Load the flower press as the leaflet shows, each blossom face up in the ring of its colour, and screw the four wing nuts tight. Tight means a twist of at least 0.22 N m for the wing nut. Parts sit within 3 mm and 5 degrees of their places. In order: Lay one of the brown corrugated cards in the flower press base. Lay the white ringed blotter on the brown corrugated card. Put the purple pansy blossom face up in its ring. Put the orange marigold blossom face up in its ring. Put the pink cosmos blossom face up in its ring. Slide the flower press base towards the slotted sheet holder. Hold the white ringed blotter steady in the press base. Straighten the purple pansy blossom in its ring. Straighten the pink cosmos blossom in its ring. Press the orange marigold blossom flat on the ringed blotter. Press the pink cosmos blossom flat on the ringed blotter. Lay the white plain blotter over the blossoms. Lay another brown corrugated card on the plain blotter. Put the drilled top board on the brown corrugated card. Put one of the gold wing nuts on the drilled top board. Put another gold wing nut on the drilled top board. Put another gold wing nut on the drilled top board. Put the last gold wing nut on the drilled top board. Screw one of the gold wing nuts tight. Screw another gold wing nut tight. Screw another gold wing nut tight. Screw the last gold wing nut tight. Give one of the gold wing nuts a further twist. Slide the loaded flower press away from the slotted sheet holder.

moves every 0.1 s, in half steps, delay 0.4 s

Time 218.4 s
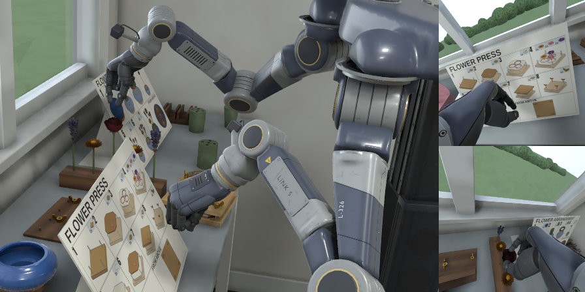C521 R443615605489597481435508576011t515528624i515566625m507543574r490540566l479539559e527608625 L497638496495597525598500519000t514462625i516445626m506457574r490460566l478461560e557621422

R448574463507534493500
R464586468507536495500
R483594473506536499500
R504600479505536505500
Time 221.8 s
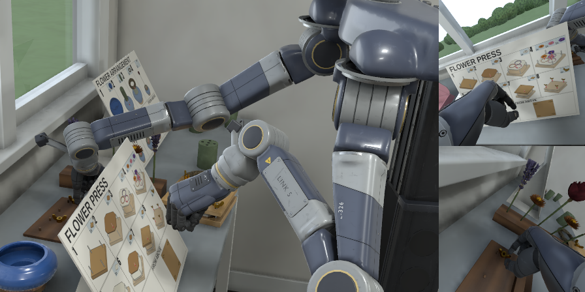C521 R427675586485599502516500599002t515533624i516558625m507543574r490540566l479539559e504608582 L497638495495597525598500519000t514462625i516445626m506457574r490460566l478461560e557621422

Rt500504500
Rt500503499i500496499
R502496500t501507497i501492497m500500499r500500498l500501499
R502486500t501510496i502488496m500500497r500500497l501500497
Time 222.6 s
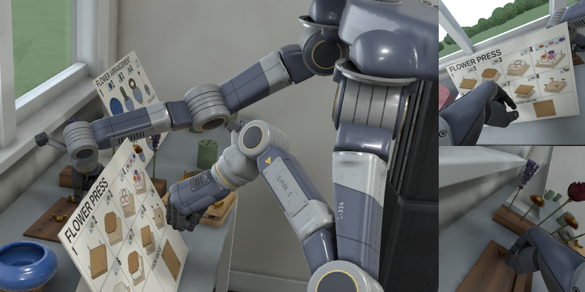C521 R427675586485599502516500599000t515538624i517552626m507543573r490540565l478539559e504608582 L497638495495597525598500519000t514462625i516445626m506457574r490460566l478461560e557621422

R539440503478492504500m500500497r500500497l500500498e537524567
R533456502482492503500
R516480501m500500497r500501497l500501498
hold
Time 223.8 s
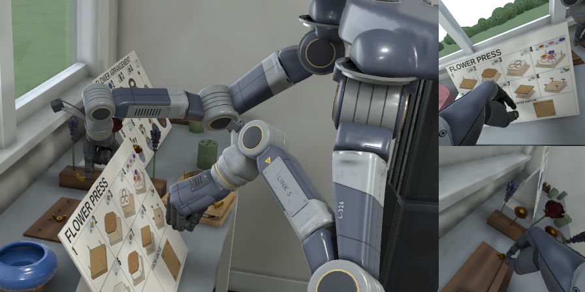C521 R433658586483598487510515598000t515538624i517551625m507544563r490542557l478541551e510612597 L497638495495597525598500519000t514462625i516445626m506457574r490460566l478461560e558621422

R598468490503478526500e605556519
R600476492507482525500e616556499
R589484496510488521500e609546484
R574490503511494516500e597536474
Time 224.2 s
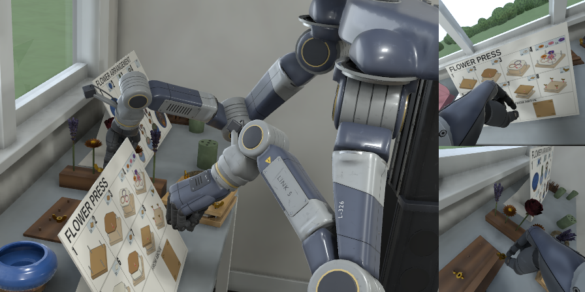C521 R447649584473594478494521598000t515538624i517551625m507545563r490542556l478542551e523621605 L497638496495597525598500519000t514462625i516445626m506457574r490460566l478461560e558621422

R567496508513496514500e601536453
R557500510512496510500e596530446
R540502509507494507500t504511497i501491497r500501500e570512473
R530508511505494503500e545492524
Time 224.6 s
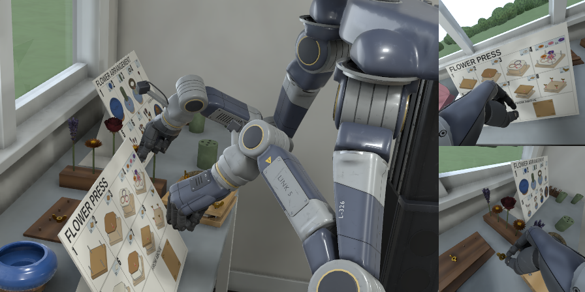C521 R466644583459589479479514597000t515538624i517551625m507545563r490542556l478542551e547633606 L497638496495597525598500519000t514462625i516445626m506457574r490460566l478461560e557621422

R529514515504494501500
R531518515504492499500
R533518514504492499500
R534530518502486498500e529444592
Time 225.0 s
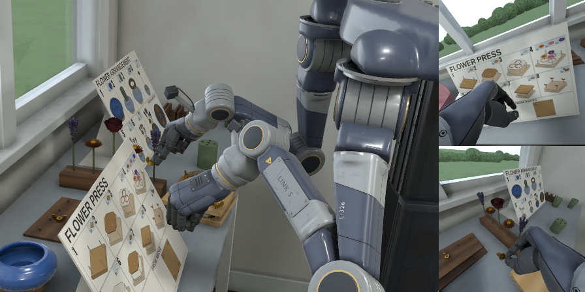C521 R476644585454587483475505597000t515538624i517551625m507545563r490542556l478542551e567638597 L497638495495597525598500519000t514462625i516445626m506457574r490460566l478461560e557621423

R539554523501478492500e527412623
R537558524498478488500e516408609
R526542518496486491500e503430571
R512522508497492494500e495460538
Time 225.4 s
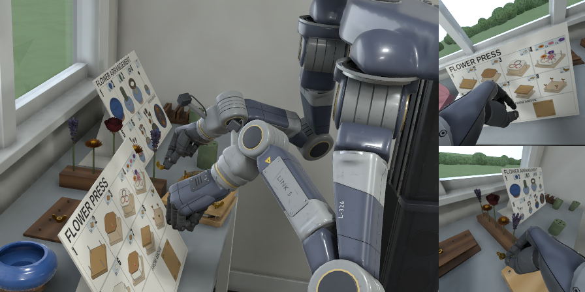C521 R483648589454587483469502595000t515538625i517551625m507545563r490543556l478542551e574632612 L497639496495597525598500519000t514462625i516445626m506457574r490460566l478461560e557621422

hold
R502500500
hold
hold
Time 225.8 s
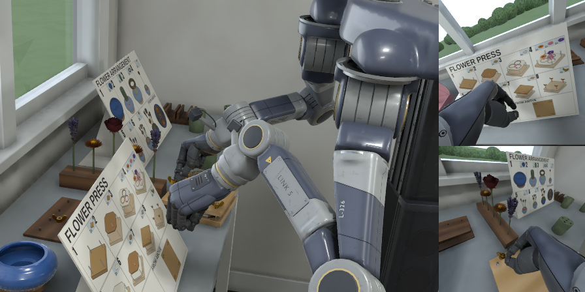C521 R489659593463590477457506590000t516538625i517551625m507545563r490543556l478542551e577615633 L497638496495597525598500519000t514462625i516445626m506457574r490460566l478461560e557621422

R502500498
R499506486495498495500e479496506
R498512478492496491500e464492513
R498514488495498493500e476492511
R498514502e493496505
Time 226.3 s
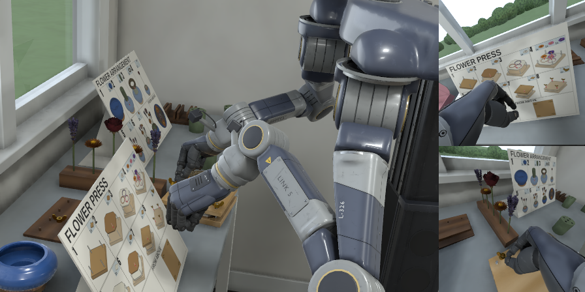C521 R489659593463590476456506590000t516538625i517551625m507545563r490543556l478542551e577613635 L497638496495597525598500519000t514462625i516445626m506457574r490460566l478461560e557621422

R501512506
R502510502
R500508500
R497506496
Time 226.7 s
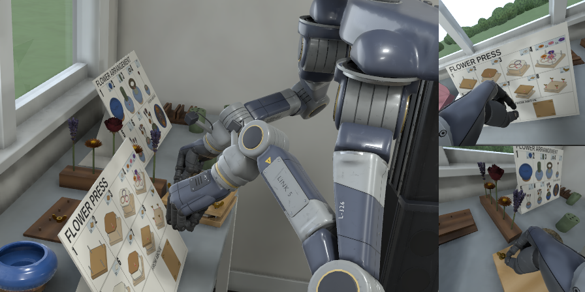C521 R489662590468590472455512589000t516538625i517551625m507545563r490543556l478542551e572612636 L497639496495597525598500519000t514462625i516445626m506457574r490460566l478461560e557621423

R497502494504500497500
R497498494509500494500
R495496493516500487500
R495496493523500482500e450534469
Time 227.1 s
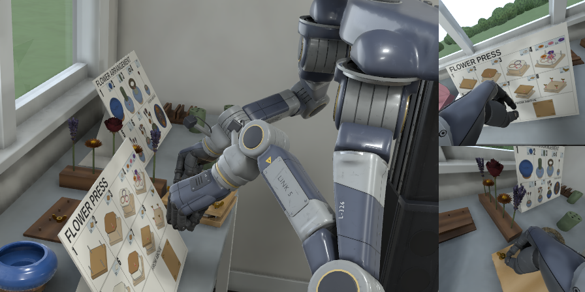C521 R489664591468590472456512589000t516538625i517551625m507545563r490543556l478542551e572612636 L497638496495597525598500519000t514462625i516445626m506457574r490460566l478461560e557621423

R497500492525500479500e446536463
R499502492523500480500
R499500494514500487500
Rt504512496i501492497
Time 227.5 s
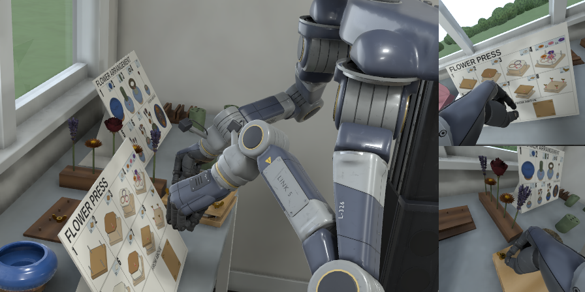C521 R488665590473594478456508590000t516538625i517551625m507545563r490543556l478542551e566615634 L497638496495597525598500519000t514462625i516445626m506457574r490460566l478461560e557621423

hold
hold
R502500500t503509497i501495498
Rt501503499i500499500
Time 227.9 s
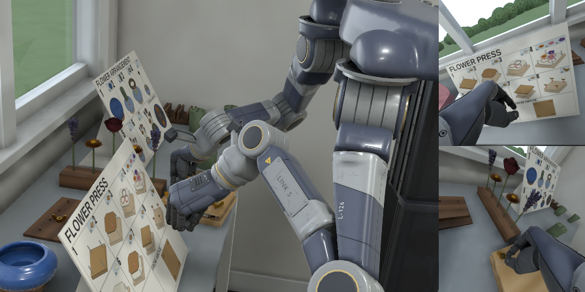C521 R487665589486599493457501590000t515537625i517551625m507545563r490543556l478542551e556621628 L497639495495597525598500519000t514462625i516445626m506457574r490460566l478461560e557621423

Rt500499500i500501500
Rt500498500i499503501
Rt500497500i499503501
R502498500502500500500t500496500i499505501
Rt500490500i498515500m500499505r500499502l501498502
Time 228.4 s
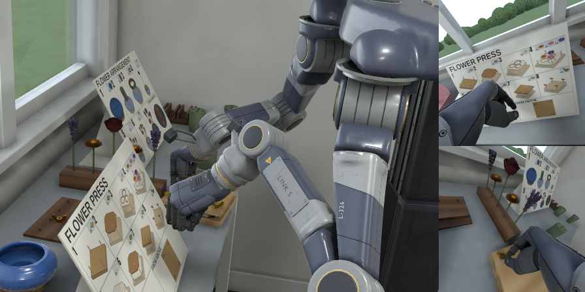C521 R487665589486599493457500590000t515536625i517551625m507545563r490543556l478542551e556621628 L497638496495597525598500519000t514462625i516445626m506457574r490460566l478461560e557621423

Rt500492500i499513500m500498507r500498506l501498503
R502500500t500497500i499512500m500499506r500500505l501498506
Ri500503499r500499503l500499505
Rm500500502r500500502
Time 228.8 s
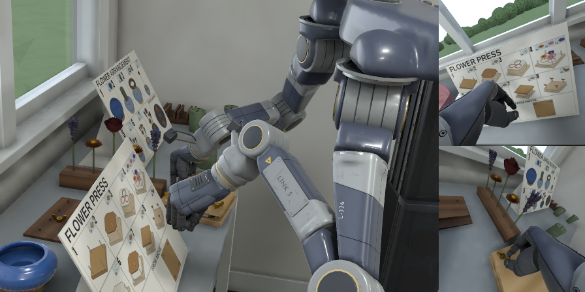C521 R487665589486599494457500590002t515532625i516554626m507544563r490543556l478542551e556621628 L497638496495597525598500519000t514462625i516445626m506457574r490460566l478461560e557621423

Rm500500502r500500502l500500502
Rm500500502r500500502
Rm500500502r500500502l500500502
R502496500m500500502
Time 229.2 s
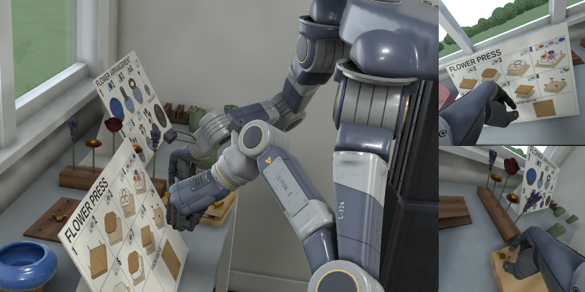C521 R487665589486599494457500590012t515527625i515566626m507543570r490541562l479539557e556621628 L497638496495597525598500519000t514462625i516445626m506457574r490460566l478461560e557621423

R502492500m499500502r500500502
R502486500m499501502r500499501l501500500
R502478500r500499501
R502470500
R502474500
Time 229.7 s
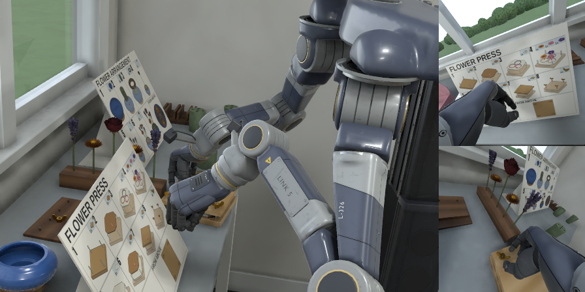C521 R487665589486599494457500590011t515528625i515565625m507543573r490541565l478539560e556621628 L497638496495597525598500519000t514462625i516445626m506457574r490460566l478461560e557621423

R502482500
R502490502
hold
hold
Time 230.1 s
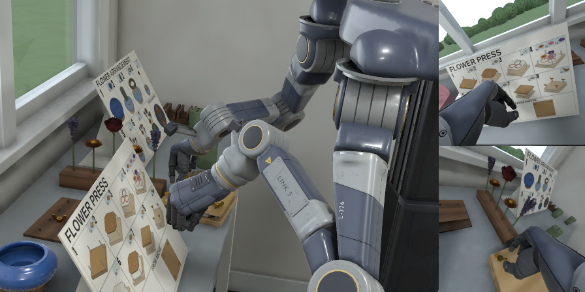C521 R487660589486599494457500590012t515528625i515566625m506544574r490540566l479539560e555621628 L497638496495597525598500519000t514462625i516445626m506457574r490460566l478461560e557621423

hold
R502494500e498492502 L502494500e500494500
R502480500e498480502 L502482500e500480500
R502466500e498466500 L502466500e500466500
R502458500e500460500 L502456500e498460500
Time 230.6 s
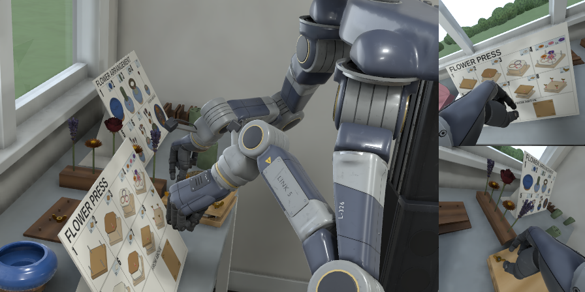C521 R487658589486599494457500590012t515528625i515566625m506544574r490540566l479539560e555621628 L497638496495597525598500519000t514462625i516445626m506457574r490460566l478461560e557621423

R502458500e500458500 L502458500e500458500
R502468500e500466500 L502470500e502466500
L502486500e502482500
hold
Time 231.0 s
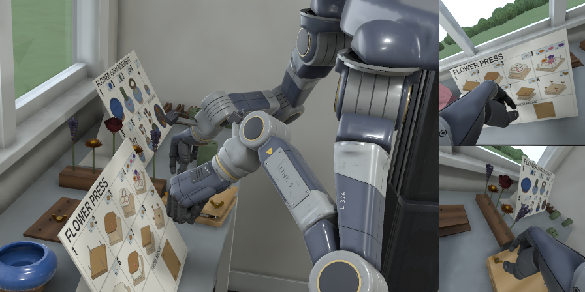C521 R487653589486599494457500590012t515528625i515566625m506544574r490540566l479539560e555616628 L497633495495597525598500519000t514462625i516445626m506457574r490460566l478461560e557617423

hold
hold
hold
R502498500 B500498497
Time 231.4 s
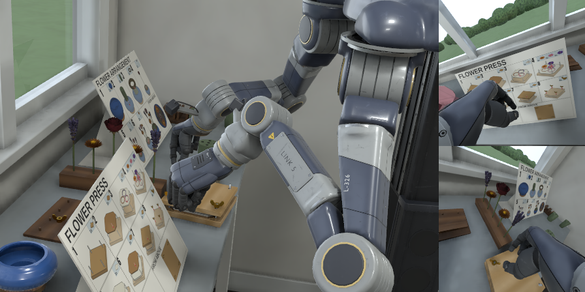C521 R487648589486599494457500590012t515528625i515566625m506544574r490540566l479539560e555609628 L497628495495597525598500519000t514462625i516445626m506457574r490460566l478461560e558610422

B501491487
B502482473
B502473459
R500502510498500500500 B502465447
B503458437
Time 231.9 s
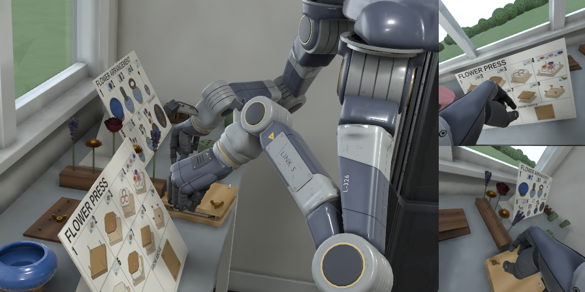C521 R488648589486599494457500590012t515528625i515566625m506544574r490540566l479539560e555610628 L497628496495597525598500518000t514462625i516445626m506457574r490460566l478461560e557611423

B503454431
B503452428
R504498498 B502452427
B502453429
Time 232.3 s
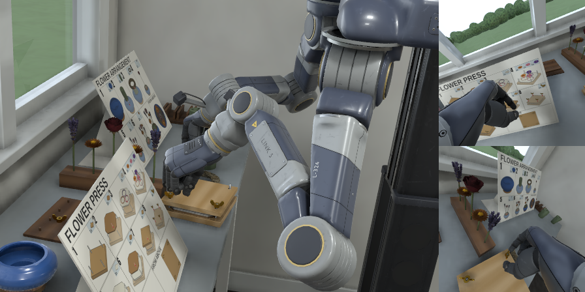C521 R495648611486599496468500595012t515528625i515566625m506544574r490540566l479539560e566610642 L493628517498597526600500507000t514462625i516445626m506457574r490460566l478461560e545611438

B502457434
B503463443
B502470454
B502478466
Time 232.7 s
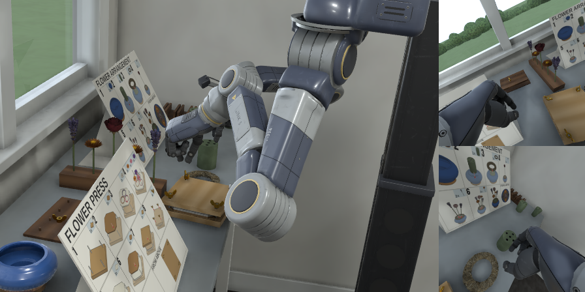C521 R514648650485599498489500599012t515528625i515566625m506544574r490540566l479539560e591610664 L493628558504597525599500485000t514462625i516445626m506457574r490460566l478461560e527611469

B501487480
hold
hold
hold
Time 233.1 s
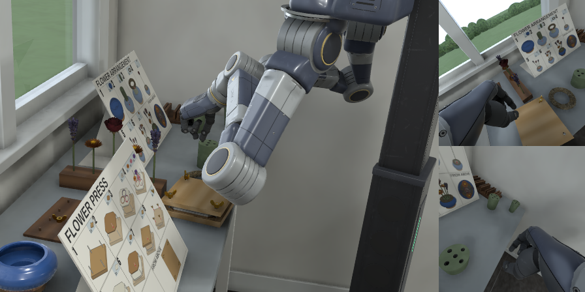C521 R537648678484599501506500600012t515528625i515566625m506544574r490540566l479539560e615610678 L500628591508597524595500468000t514462625i516445626m506457574r490460566l478461560e517611497

hold
hold
L494488500500496497500t501501500i500499500
L481476490502492490500t501510500i499490500
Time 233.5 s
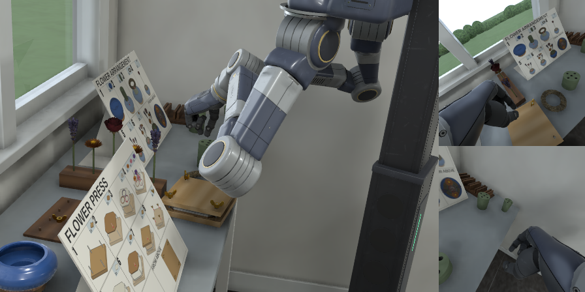C521 R542648682485599502510500600012t515528625i515566625m506544574r490540566l479539560e620610680 L502628597509597524594500465000t514462625i516445626m506457574r490460566l478461560e516610503

L463468479501486483500
L446464473500480479500
L444468473500474479500e471492518
L449478476497470479500
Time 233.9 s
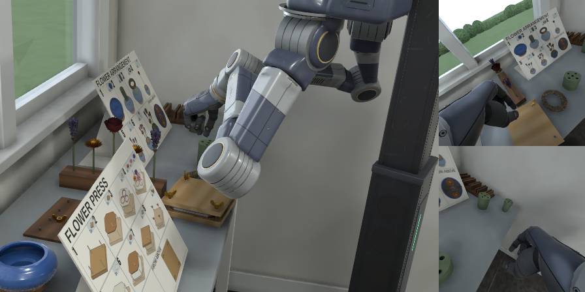C521 R542648682485599502510500600012t515528625i515566625m506544574r490540566l479539560e620610680 L501627597510597524594499466000t515462625i516444626m506457574r490460566l478461560e516611503

L456486480494468481500
L461490484491468484500
L465494485488468487500e448462511
L468496485488468487500e442444498
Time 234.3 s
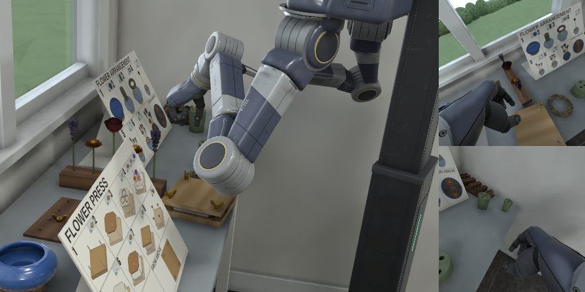C521 R542648682485599502510500600012t515528625i515566625m506544574r490540566l479539560e620610680 L491620592520594527597485480011t515472625i515435626m506457574r490460566l478461560e513611507

L471498486488468487500e445438495
L472500487487468488500e451438498
L474502486487468488500e456440502
L473504484487466488500e460442500
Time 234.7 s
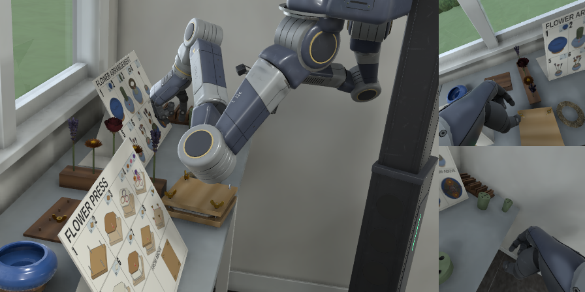C521 R542648682485599502510500600012t515528625i515566625m506544574r490540566l479539560e620610680 L482618588526593527596472505011t515472625i515435626m506457574r490460566l478461560e503606511

L470508484487466488500e466442501
L468512483488468489500e472442498
L463516479491466490500e478446496
L455522476491466490500e482450497
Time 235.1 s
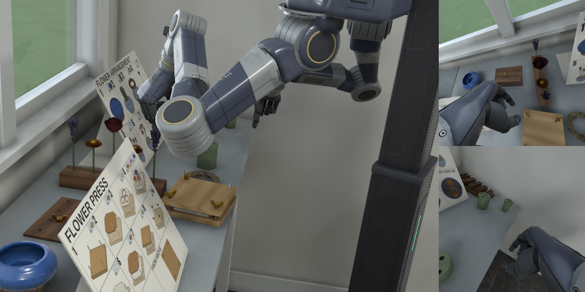C521 R542648682485599502510500600012t515528625i515566625m506544574r490540566l479539560e620610680 L476618585529593525588464531011t515472625i515435626m506457574r490460566l478461560e493593510

L446528476493464493500e485452498
L441536475493464495500e486458502
L435542472492464499500e490480509
L432548472490466501500e492502521
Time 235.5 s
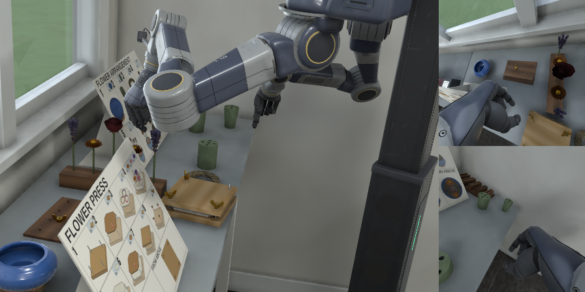C521 R542648682485599502510500600012t515528625i515566625m506544574r490540566l479539560e620610680 L469621581531592524574461555011t515472625i515435626m506457574r490460566l478461560e487581509

L434558471486466505500e491514529
L435566472484468509500e491518538
L438570472481472514500e492520542
L441572472479474519500e492522548
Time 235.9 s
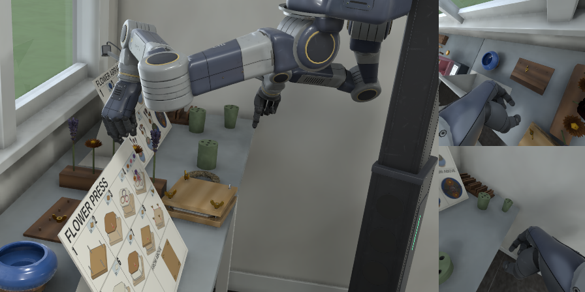C521 R542647682485599502510500600012t515528625i515566625m506544574r490540566l479539560e620610680 L455629576528592527554462575011t515472625i515435626m506457574r490460566l478461560e484573510

L445576474479478521500e493524552
L450578477477480523500e498536561
L459572481479482521500
L470562484483486520500
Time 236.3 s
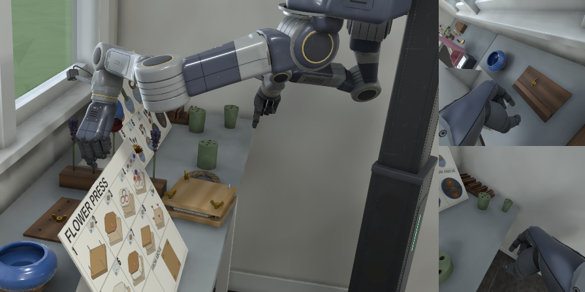C521 R542647682485599502510500600012t515528625i515566625m506544574r490540566l479539560e620609680 L440643570517596521536474589011t515472625i515435626m506457574r490460566l478461560e482576517

L479540489489492515500
L492522494494496508500
L497508497498498504500
hold
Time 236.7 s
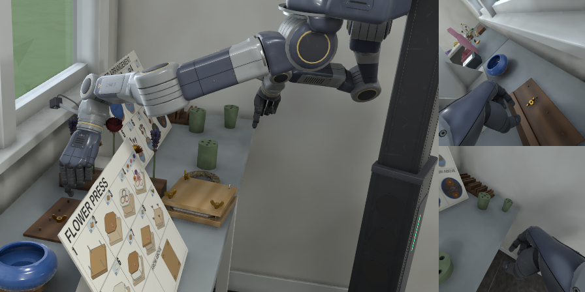C521 R542648682485599502510500600012t515528625i515566625m506544574r490540566l479539560e620610680 L428660564501600507523493597011t515472625i515435626m506457574r490460566l478461560e481583529

hold
L503498500
hold
hold
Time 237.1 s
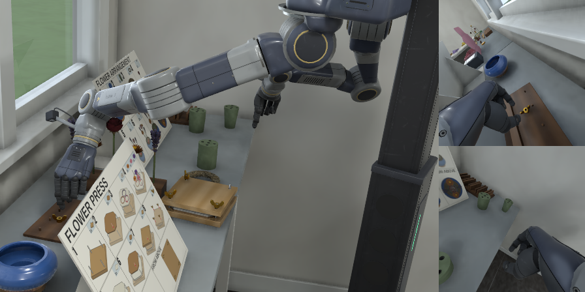C521 R542648682485599502510500600012t515528625i515566625m506544574r490540566l479539560e620610680 L424666562493600501519500598011t515472625i515435626m506457574r490460566l478461560e482586534

L503508497500504500500
L502520496500508500500
L500532494500508500500
L499534496500506500500
L500528497
L501520499
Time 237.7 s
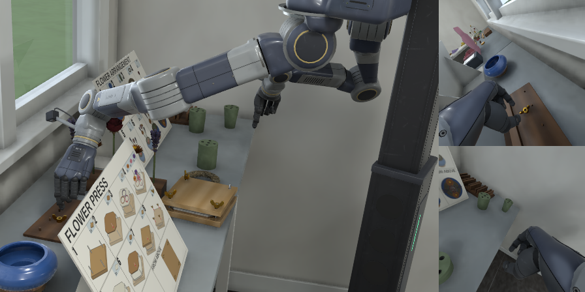C521 R542648682485599502510500600012t515528625i515566625m506544574r490540566l479539560e620610680 L424667562493600501520500598011t515472625i515435626m506457574r490460566l478461560e482587534

hold
L503502500
hold
hold
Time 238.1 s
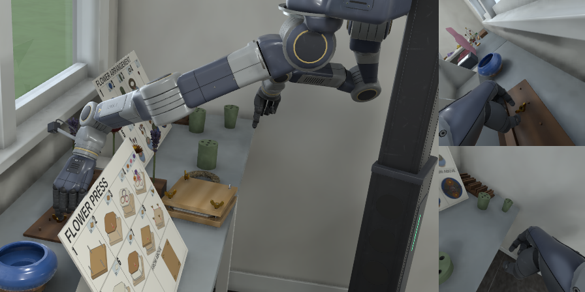C521 R542648682485599502510500600012t515528625i515566625m506544574r490540566l479539560e620610680 L424674561494600501525500597011t515472625i515435626m506457574r490460566l478461560e483590536

Lt499494500i500505500
Lt500493500i501506500
Lt500493500i501506500
Lt500494500i501507500
Lt500494500i500506500
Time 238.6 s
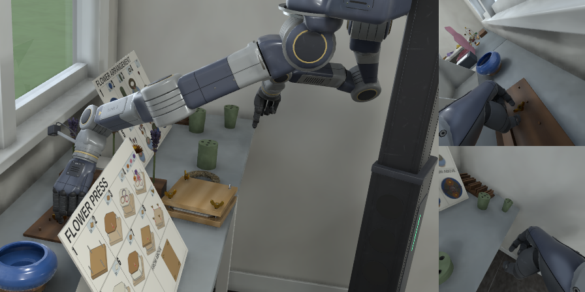C521 R542648682485599502510500600012t515528625i515566625m506544574r490540566l479539560e620610680 L424675561493600501525500597011t515472625i515435626m506457574r490460566l478461560e484591537

Lt500494499i501507499
Lt500497499i500504499
L501496499t500494498i501507498m500500499r500500499l501500499
L501494499t501489496i502511496m500500497r500500497l501500497
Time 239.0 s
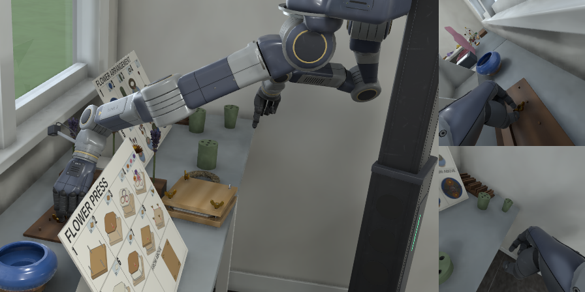C521 R542648682485599502510500600012t515528625i515566625m506544574r490540566l479539560e620610680 L424675561493600501525500597000t515463625i516443626m506457574r490460566l478461560e484591537

L501486499i502511496
L503476500m500500497r500500497l501500497
L507462502501504499500m500500497r500500497l501500498
L511452506504510496500m500500497l501500498e489474470
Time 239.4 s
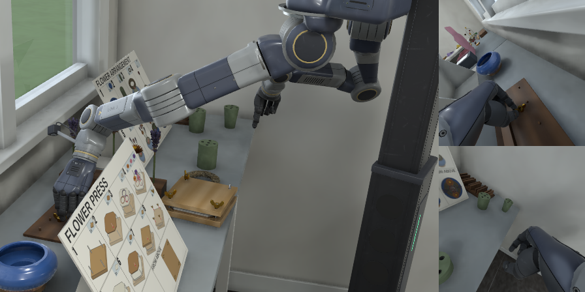C521 R542648682485599502510500600012t515528625i515566625m506544574r490540566l479539560e620610680 L424675561493600501525500597000t515461625i516446626m506457573r490460565l479461559e484591537

L522442515508518491500m500500497r500500497l500500498e491468460
L536434522511524485500e494468454
L549428528515526481500m500500497r500499497l500500498e499470450
L553432533515526481500e501474456
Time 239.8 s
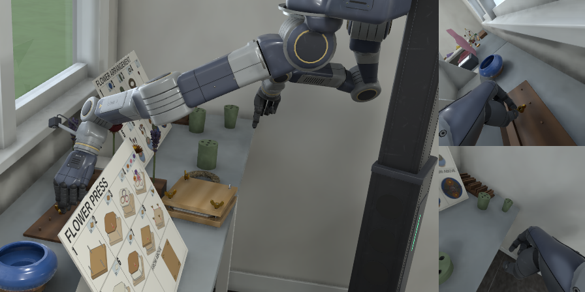C521 R542648682485599502510500600012t515528625i515566625m506544574r490540566l479539560e620610680 L425669562494600502527499596000t515460624i517447626m506457569r490460561l479461556e483589534

L536458522511518488500m500500497r500499498l500499498
L514486506
L503498500
Lt502490496m500499499r499499499l500499499
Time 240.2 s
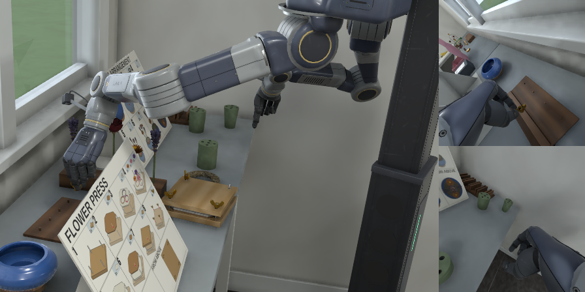C521 R542647682485599502510500600012t515528625i515566625m506544574r490540566l479539560e620609680 L433655568506599512543487590000t515460624i517447626m506457566r490460558l479461553e482582523

L505494503501502499500
L529470517509510492500
L555444532516520485500m500499499r500498499
L567434537519528483500e503482473
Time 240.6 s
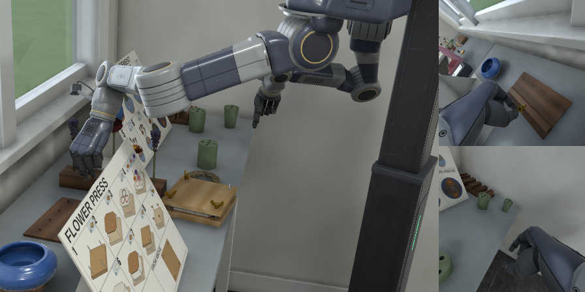C521 R542648682485599502510500600012t515528625i515566625m506544574r490540566l479539560e620610680 L436651570511598514547482587000t515460624i517447626m506457564r490459557l478460552e482580520

L569436538519530483500e503482476
L567442539519530483500e504490483
L564446539519530483500e502494490
L562452536518530484500e502496490
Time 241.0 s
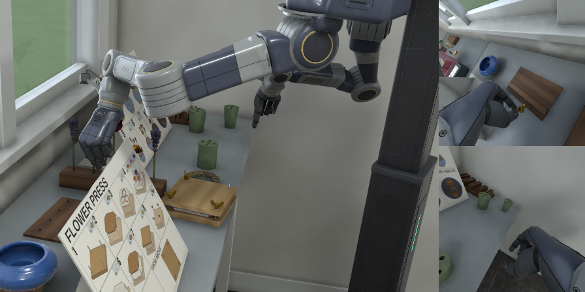C521 R542648682485599502510500600012t515528625i515566625m506544574r490540566l479539560e620610680 L444643575520596521554472579000t515460624i517447626m506455563r490457556l478459551e483579516

L559456533516532485500e502498493
L553460530515534487500e500498497
L548466527516534488500
L543472524515534490500
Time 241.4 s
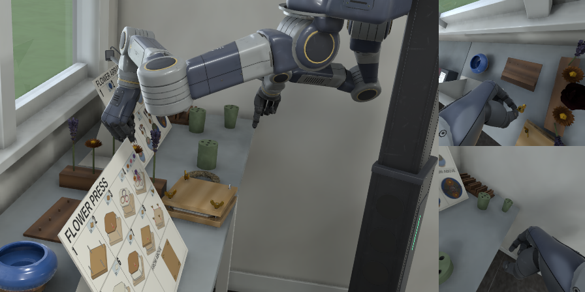C521 R542648682485599502510500600012t515528625i515566625m506544574r490540566l479539560e620610680 L459631584536589527565455561000t515460624i517447626m506455562r490457556l478459551e483576512

L538476522513534488500
L533482519512536489500
L527486516513536491500
L523488514512536492500t503490497l500499500e498500504
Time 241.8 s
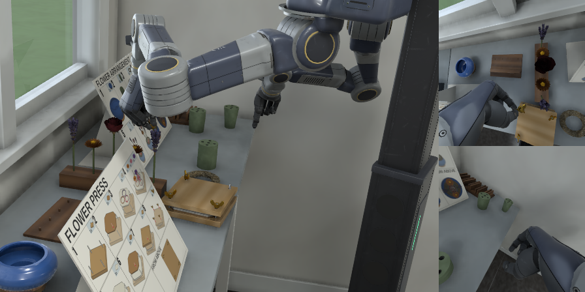C521 R542648682485599502510500600012t515528625i515566625m506544574r490540566l479539560e620610680 L470623590551582526573443537000t515460624i517447626m506455562r490457556l478459551e484576511

L519490512513536494500e498500504
L515494511513536494500e500504506
L512496508513534494500
L511496506513534497500
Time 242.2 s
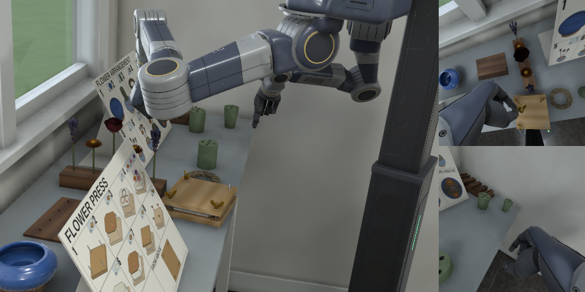C521 R542648682485599502510500600012t515528625i515566625m506544574r490540566l479539560e620610680 L477619594563576518575435511000t515460624i517447626m506455562r490457556l478459551e484577512

L510496505513536497500
L507498505514536495500
L505498503516534497500
L505498503516534497500
